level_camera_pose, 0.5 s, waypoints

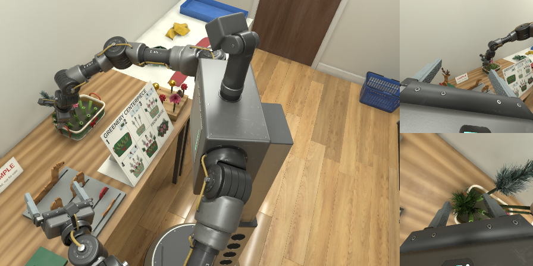R -493 1145 1088, -38 89 26, -33 -39 86, 75. L -276 782 477, -61 7 79, 76 30 57, 110. Base. Camera 1295, 10 72 68, 99 -14 0
R377786522462589526467461586075 L431695369439507579576530557110 B500500500

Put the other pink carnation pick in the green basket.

R384779522463589526467461586075
